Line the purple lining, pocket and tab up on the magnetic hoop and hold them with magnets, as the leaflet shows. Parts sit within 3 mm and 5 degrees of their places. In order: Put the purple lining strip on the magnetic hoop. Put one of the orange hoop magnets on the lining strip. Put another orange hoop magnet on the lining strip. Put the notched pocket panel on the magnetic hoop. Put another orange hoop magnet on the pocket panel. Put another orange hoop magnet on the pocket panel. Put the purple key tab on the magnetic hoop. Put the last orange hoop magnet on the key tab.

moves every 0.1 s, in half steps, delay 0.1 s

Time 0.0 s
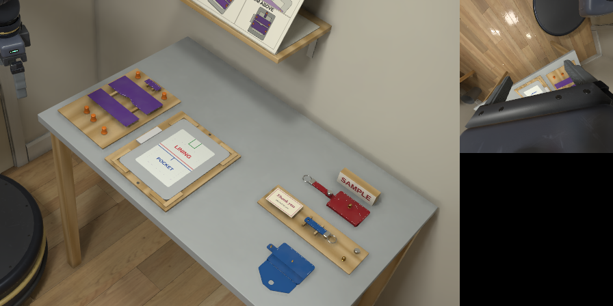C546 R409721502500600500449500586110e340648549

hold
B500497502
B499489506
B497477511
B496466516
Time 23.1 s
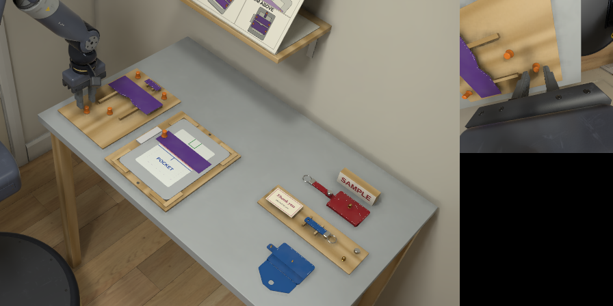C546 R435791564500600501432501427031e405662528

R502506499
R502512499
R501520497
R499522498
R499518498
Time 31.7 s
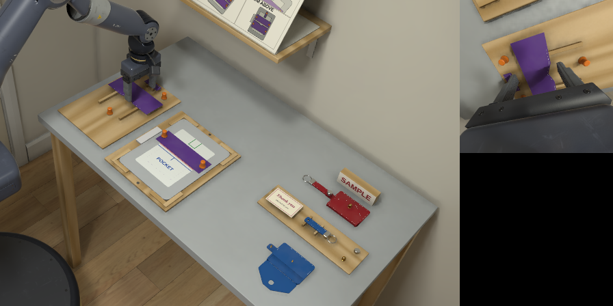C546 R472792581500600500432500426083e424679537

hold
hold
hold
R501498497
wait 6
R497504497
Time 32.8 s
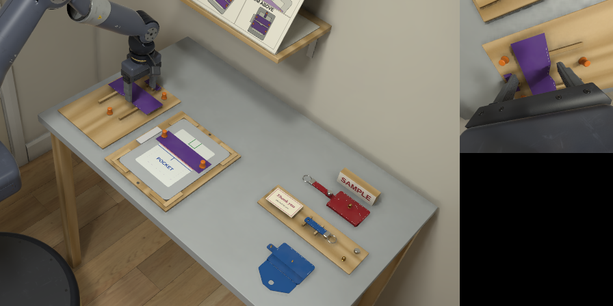C546 R472792581500600500432500426083e424679537

R497510497500502500500
R497516499
R497520499
R499516498
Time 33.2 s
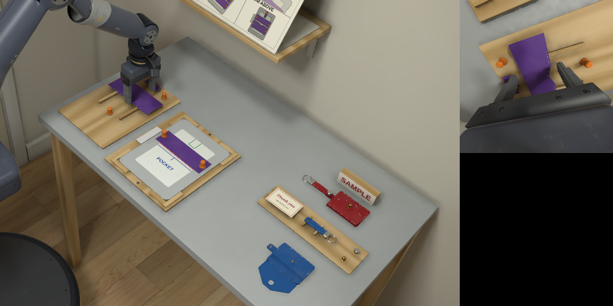C546 R471795581500600500432500427083e424680537

R499510498500500500460
R499504498500500500460
R499502498500500500460
R499500498500500500460
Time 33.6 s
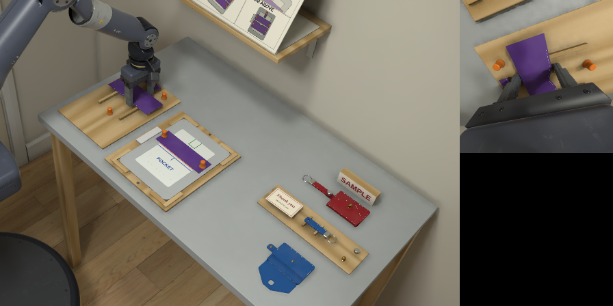C546 R471797581500600500432500427067e425681538

R499500498500500500490
R499500498500500500490
R499500498500500500490
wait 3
R499490498
R499478498
R501464491500508500500
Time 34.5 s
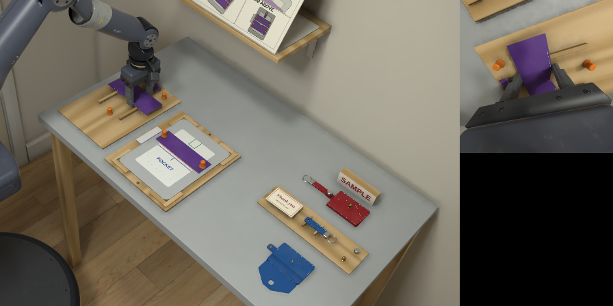C546 R471797581500600500432500427065e425681538

R505458482500518500500
R508464470500540500500
R510474464500560500500
R512480459500568500500
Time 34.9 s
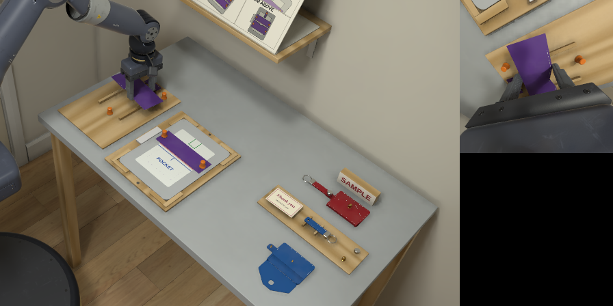C546 R473789577500600500421500439065e423677534

R514486456500570500500
R515490454500572500500
R515492454500572500500
R514494456498568501500
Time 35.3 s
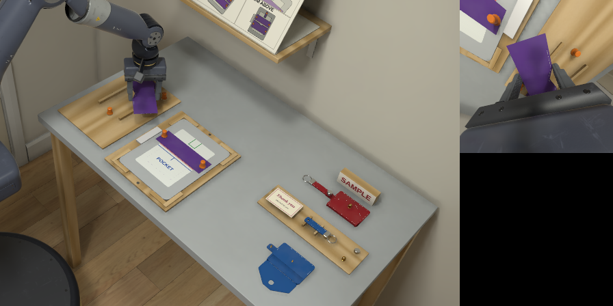C546 R476786568500600500401500488065e424673528

R514496456498570501500
R513498454500570500500
R513498454500570500500
R515498454500570500500
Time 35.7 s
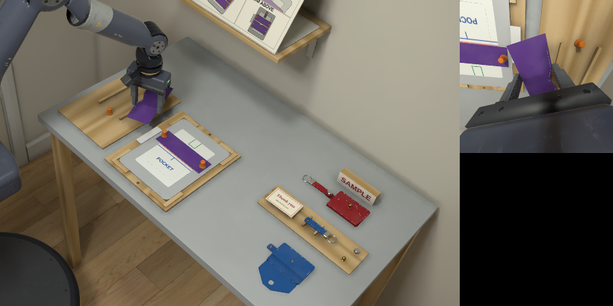C546 R479786558500600500408500540065e425671523

R516498455499568498500
R514500456497570499500
R514500456500570500500
R514500456500570500500
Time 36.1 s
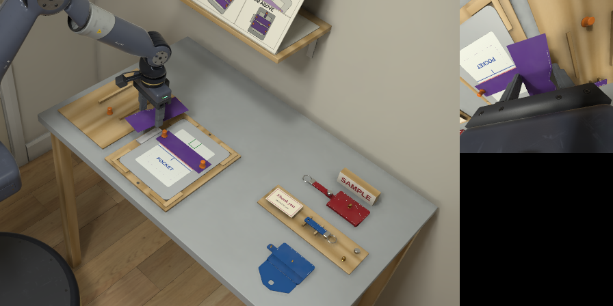C546 R482786548500600500442500582065e426670519

R513498454500570500500
R513500454500570500500
R514502456500570500500
R516506455500572500500
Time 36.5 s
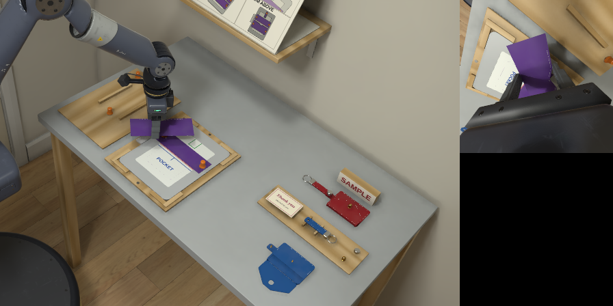C546 R485786539500600500492500600065e428670514

R515508454500572500500
R514510456500570500500
R512512459498568501500
R510518465497550499500
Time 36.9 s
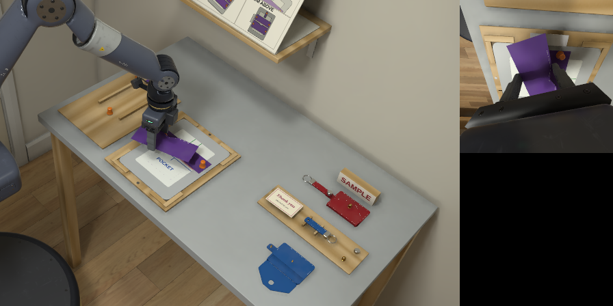C546 R489788529500600501545499589065e430670509

R508522472499534498500
R505520482500518500500
R502514493500506500500
R499508498
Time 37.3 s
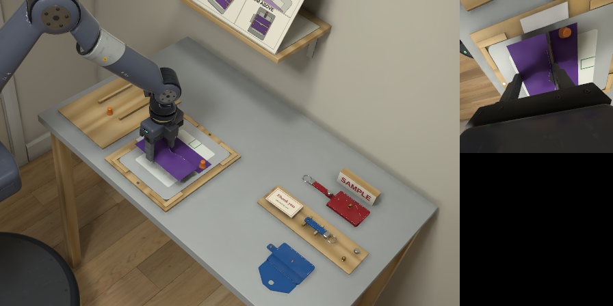C546 R491792523500600500568500573065e434673507

R497504499
hold
hold
hold
